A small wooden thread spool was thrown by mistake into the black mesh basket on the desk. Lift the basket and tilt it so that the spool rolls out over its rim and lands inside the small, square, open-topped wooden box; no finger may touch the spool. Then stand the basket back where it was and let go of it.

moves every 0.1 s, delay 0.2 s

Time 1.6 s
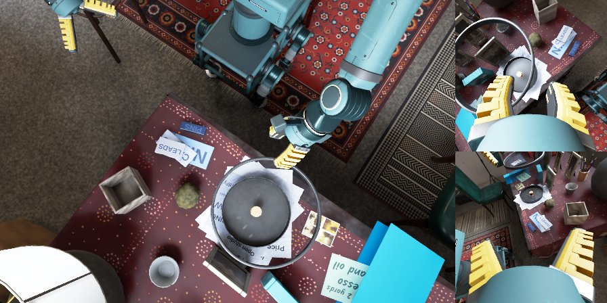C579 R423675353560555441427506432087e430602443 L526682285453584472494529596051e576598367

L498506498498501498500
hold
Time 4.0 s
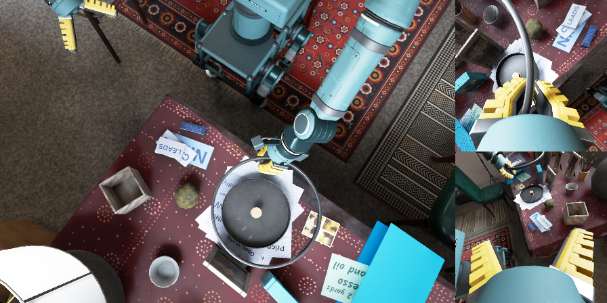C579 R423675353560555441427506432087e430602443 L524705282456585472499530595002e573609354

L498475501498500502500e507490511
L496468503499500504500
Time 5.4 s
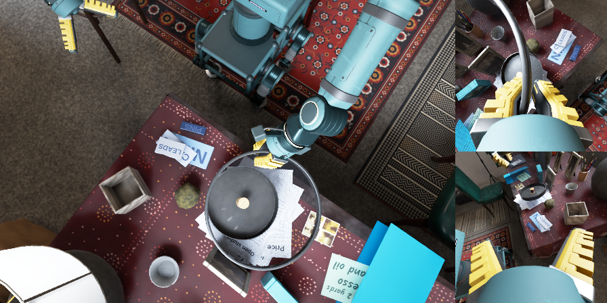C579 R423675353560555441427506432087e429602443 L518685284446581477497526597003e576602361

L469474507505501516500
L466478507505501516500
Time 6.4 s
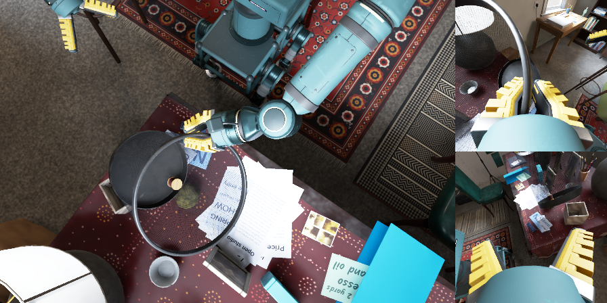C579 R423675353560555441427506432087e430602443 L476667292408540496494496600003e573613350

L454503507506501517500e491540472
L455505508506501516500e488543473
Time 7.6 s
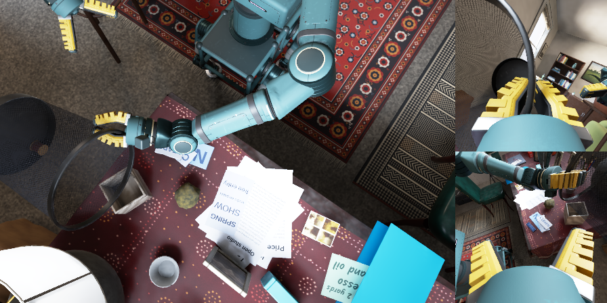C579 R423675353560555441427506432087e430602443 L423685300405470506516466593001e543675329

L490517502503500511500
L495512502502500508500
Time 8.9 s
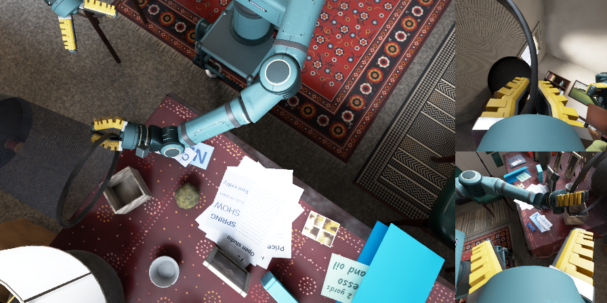C579 R423675353560555441427506432087e430602443 L419695300414450503525461588000e533691334

L513499495503500511500
L513499494503500511500
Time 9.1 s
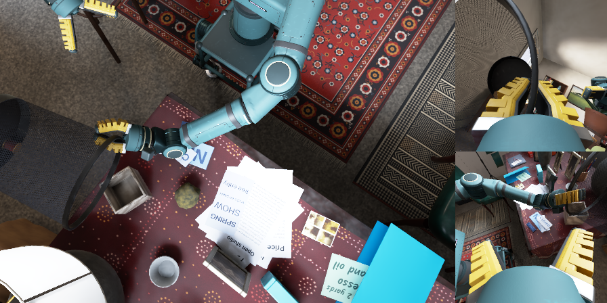C579 R423675353560555441427506432087e430602443 L423695298418443500528460587000e533695335

L511499495503500509500
L505499499501500506500
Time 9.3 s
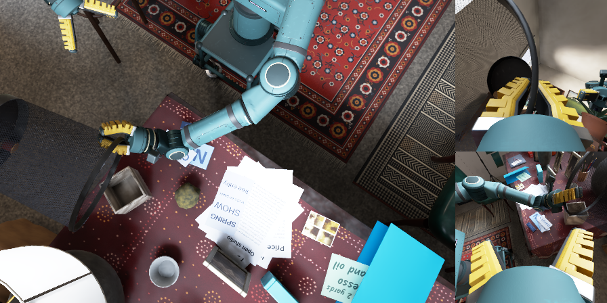C579 R423675353560555441427506432087e430602443 L425695297422437498531459586000e533697335

L501498501
hold
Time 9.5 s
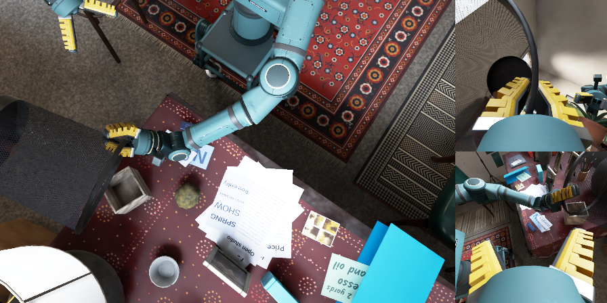C579 R423675353560555441427506432087e430602443 L428695295425434497533458585000e534698336

hold
hold
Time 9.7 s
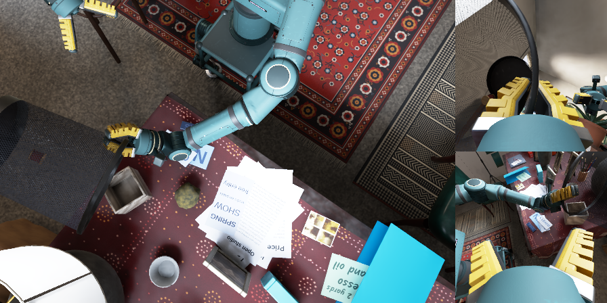C579 R423675353560555441427506432087e430602443 L428695296425434497533459585000e534698336

hold
L500497501
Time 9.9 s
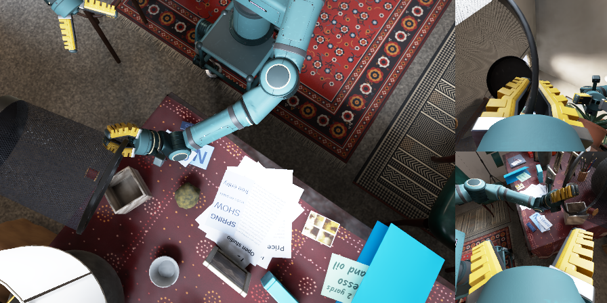C579 R423675353560555441427506432087e430602443 L428695296425434497533459585000e534698336

hold
hold
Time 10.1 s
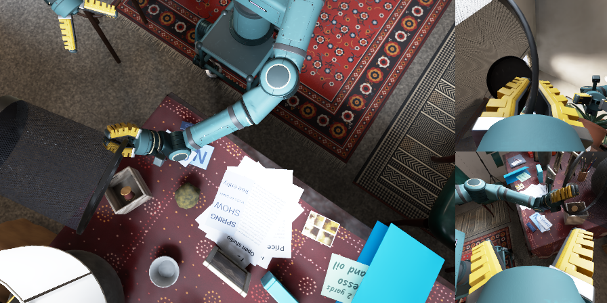C579 R423675353560555441427506432087e430602443 L428695296425434497533459585000e534698336

L500498501
hold
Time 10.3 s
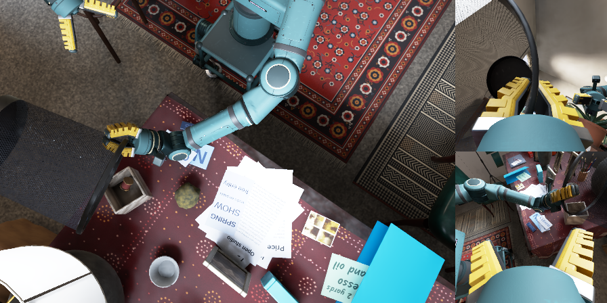C579 R423675353560555441427506432087e430602443 L428695296425434497533459585000e534698336

hold
hold
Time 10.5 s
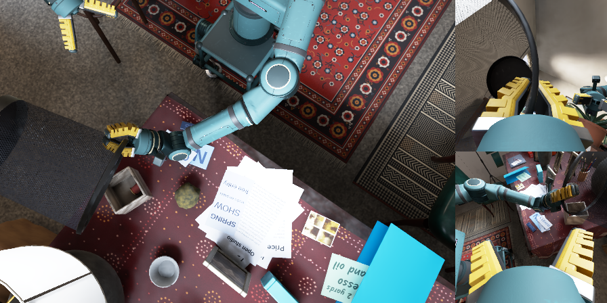C579 R423675353560555441427506432087e430602443 L427695296425434497533459585000e534698336

hold
hold
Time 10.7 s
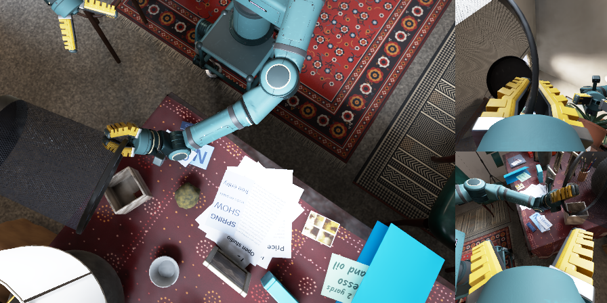C579 R423675353560555441427506432087e430602443 L427695296425434497533459585000e534698336

L495498503498500499500
L488498506496500495500
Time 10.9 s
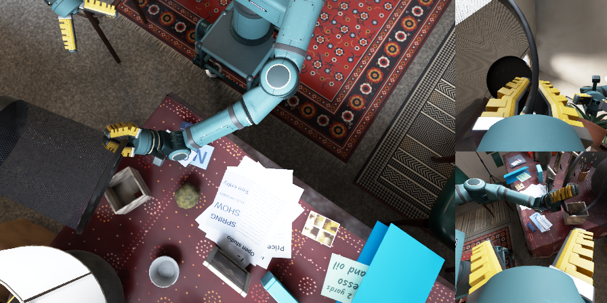C579 R423675353560555441427506432087e430602443 L427695296425434497533459585000e534698336

L483497509494501492500
L481496510493500489500
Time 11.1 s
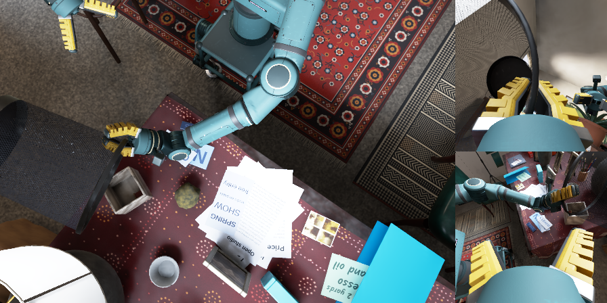C579 R423675353560555441427506432087e430602443 L426695296422437498531458586000e534696335

L484492509492499488500
L491487507492500488500
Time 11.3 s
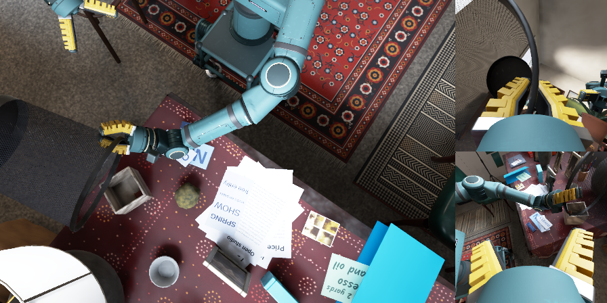C579 R423675353560555441427506432087e430602443 L422695298417445501528459587000e534692334

L504477503491500488500
L517470499491499488500
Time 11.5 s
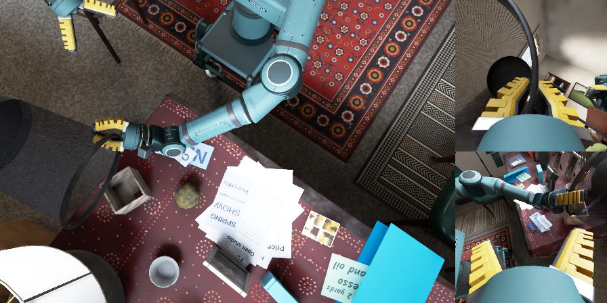C579 R423675353560555441427506432087e430602443 L418693300411455503522461589000e536686332

L525468496491498488500
L529471496490499487500
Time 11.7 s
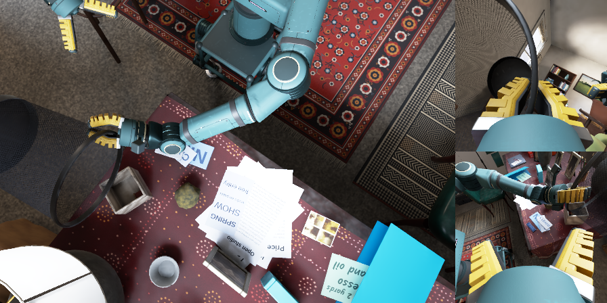C579 R422675353560555441427507432087e430602443 L420688300406467504517464592000e542676329

L532474496490499488500
L536475495491499488500
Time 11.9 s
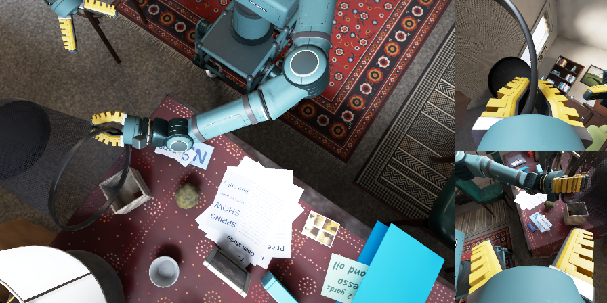C579 R423675353560555441427506432087e430602443 L426681300402478504511467594000e550664329

L539478495491499488500
L541480493491498487500
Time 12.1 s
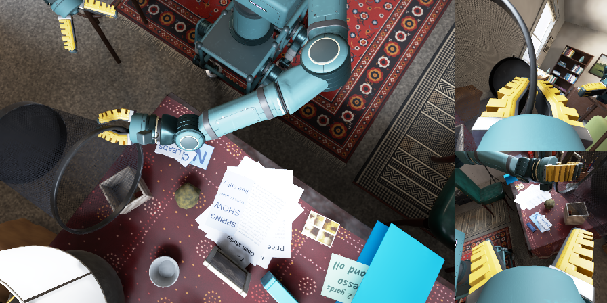C579 R423675353560555441427507432087e430602443 L433676299401491504507473596001e557652330

L543483493491498487500
L545485492491499487500
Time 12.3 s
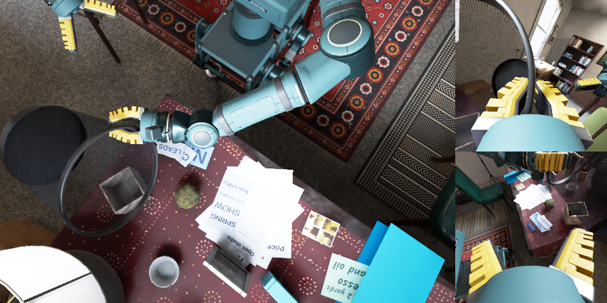C579 R423675353560555441427507432087e430602443 L442672298400502503502478598002e564640334

L545488492491499487500
L547491491491498486500
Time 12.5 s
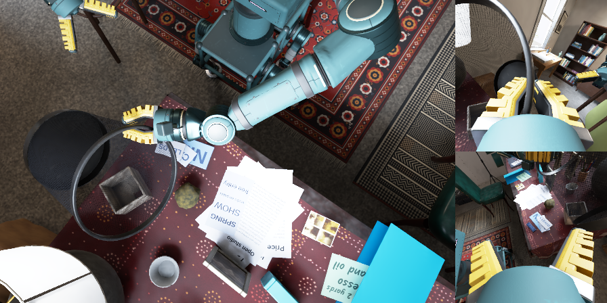C579 R423675353560555441427507432087e430602443 L452668296401515500498484599002e568628339

L547495491491498487500
L547497491491498487500
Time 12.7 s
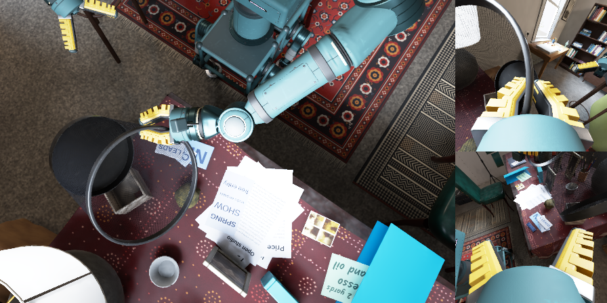C579 R423675353560555441427507432087e430602443 L462666294404527498495490599002e571618346

L547500491492498486500
L546502491492498486500
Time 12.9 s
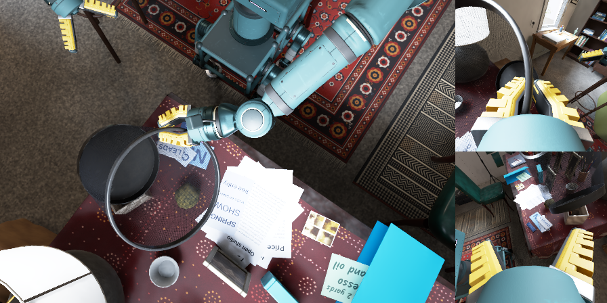C579 R423675353560555441427506432087e430602443 L473666293407537494493497600002e573612352

L546506490492498486500
L546509490491498485500
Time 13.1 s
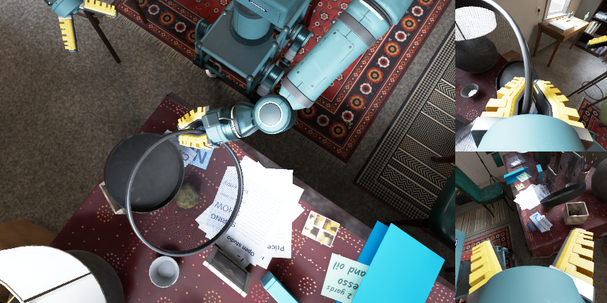C579 R423675353560555441427506432087e430602443 L483666291413548490491503600003e575607357

L542512491491498485500
L540514491492498485500
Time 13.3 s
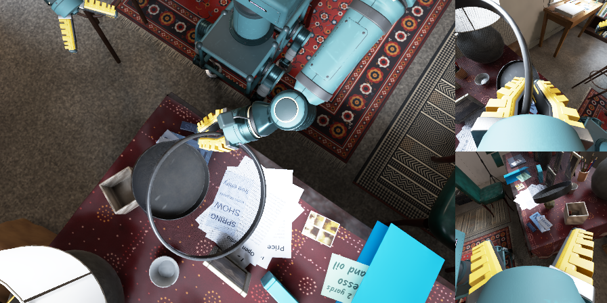C579 R423675353560555441427506432087e430602443 L494668289419557486490510599003e576603361

L538518491492498485500
L535521491491498485500
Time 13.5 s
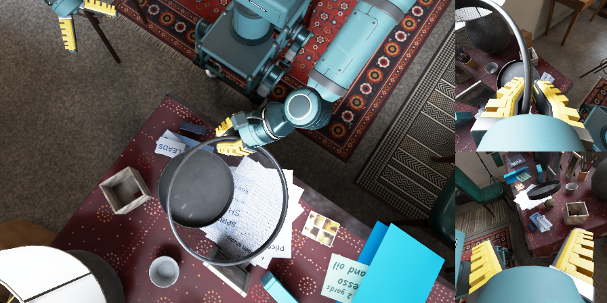C579 R423675353560555441427506432087e430602443 L503671287427566481490516598003e576601363

L532527493491498485500
L529531493491498485500
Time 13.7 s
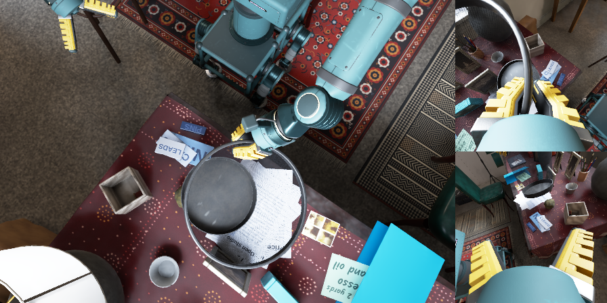C579 R423675353560555441427506432087e430602443 L511675285436573477491523597003e576600364

L522531494493498488500
L516531495494498491500e494506491
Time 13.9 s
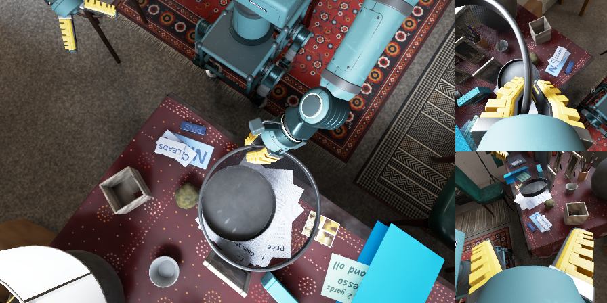C579 R423675353560555441427506432087e430602443 L518682284445579472493529596003e575601363

L509525497496499494500e496506491
L504517499497500497500e498506493
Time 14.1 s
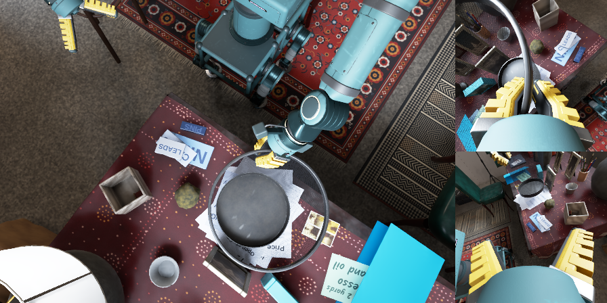C579 R423675353560555441427506432087e430602443 L522689283452582469494533594002e574602361

L502508500e499503496
Le501501499
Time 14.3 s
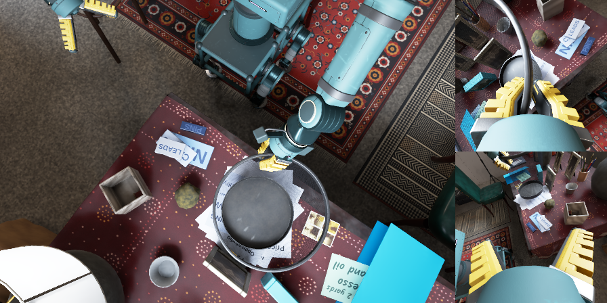C579 R423675353560555441427506432087e430602443 L524694282455583467495534594002e573604360

L500498500498500499500e501500500
L500498500497500499500e501500500
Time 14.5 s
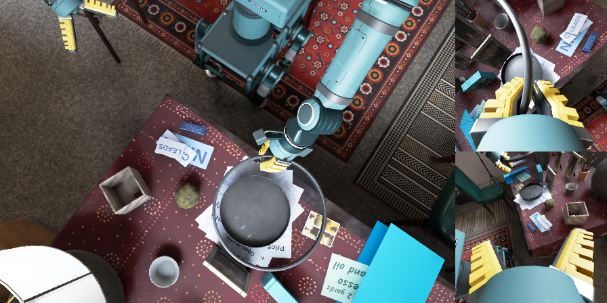C579 R423675353560555441427506432087e430602443 L524696282456583467495534594002e573604359

Le501500501
Le501500500
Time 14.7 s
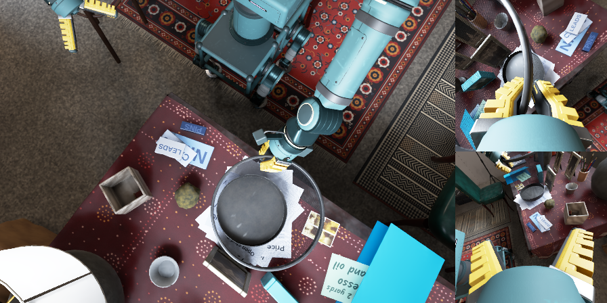C579 R423675353560555441427506432087e430602443 L524696282457584467495534594002e573604359

L500498501498500499500e501500500
L500499500e501500499
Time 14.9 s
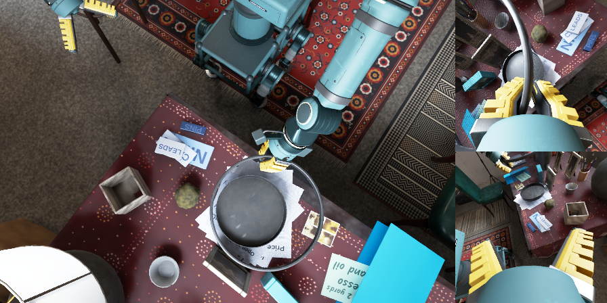C579 R423675353560555441427507432087e430602443 L524696282457584467496535594002e573604359

L500505500498499499500e499502497
L500511501498498498500e496504495
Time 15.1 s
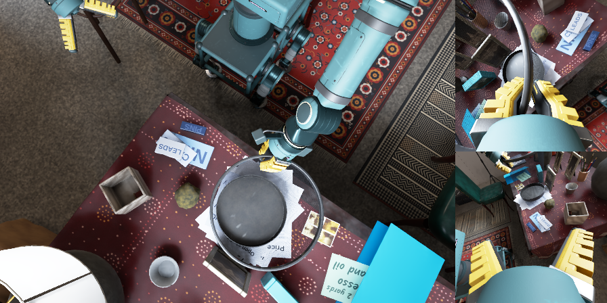C579 R423675353560555441427506432087e430602443 L524696282458584466496535593002e573603359

L500513501498498497500
L500511500498499498500
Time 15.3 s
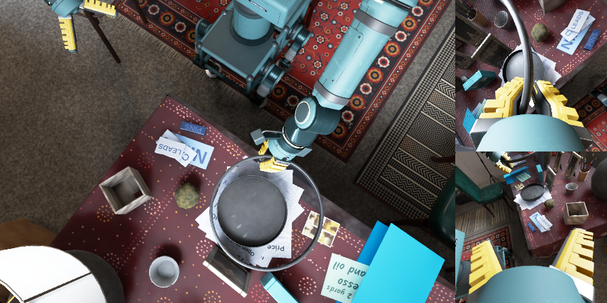C579 R423675353560555441427506432087e429602443 L524698282459585466495535593001e572604358

L499508501498500498500
L500507500499499498526
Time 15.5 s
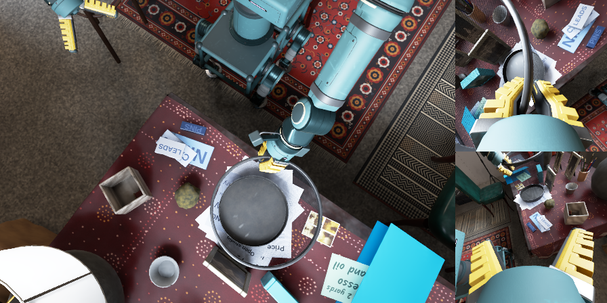C579 R423675353560555441427506432087e429602443 L524701282462586465495536593002e570605357

L500503500
hold
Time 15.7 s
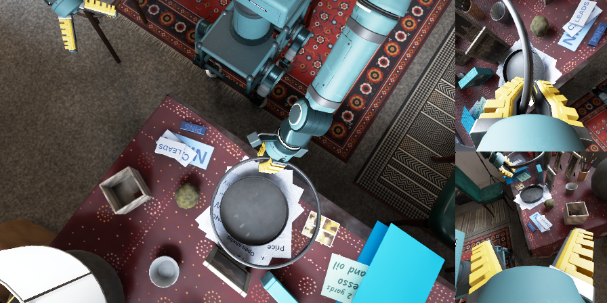C579 R423675353560555441427506432087e429602443 L524703282463586465495535593002e569606356

hold
L500500501
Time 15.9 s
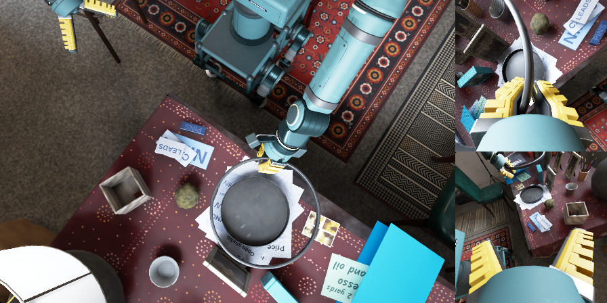C579 R423675353560555441427506432087e430602443 L524704282464587465495535593001e568605356

hold
hold
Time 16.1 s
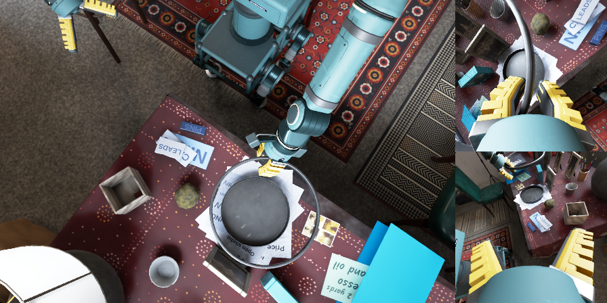C579 R423675353560555441427506432087e429602443 L524703282464586465495536593034e569605356

hold
hold
